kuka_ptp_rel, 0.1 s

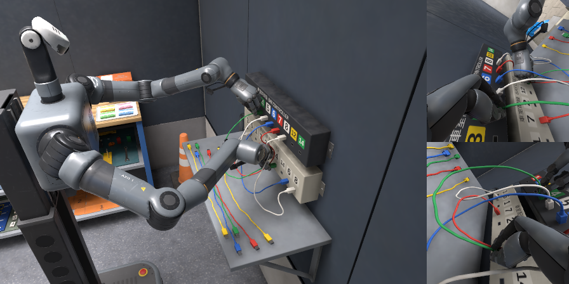R joints 49 40 -50 83 63 -37 -35, 723 -82 120, 50 1 -87, 32 93 19, 0, tips 17 32 124, 24 49 124, 6 45 64, -13 42 57. L joints 58 37 -35 87 62 -59 -31, 722 61 283, 49 0 -87, -32 93 -19, 0, tips 17 -34 125, 24 -51 125, 6 -44 64, -13 -42 57. Torso joints 708. Base. Camera 276 -961 870, 21 81 -55, 96 -28 -4

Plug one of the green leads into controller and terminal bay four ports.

R: PTP_REL {A1 -0.11, A2 0.13, A3 0.04, A4 0.28, A5 -0.13, A6 -0.05, A7 0.17}
R: GRIP(0.4)
L: PTP_REL {A1 -0.04, A2 0.08, A3 0.04, A4 0.21, A5 -0.01, A6 -0.10, A7 0.10}
SET_base({forward 0.3, left 0.0, turn_left 0.02})
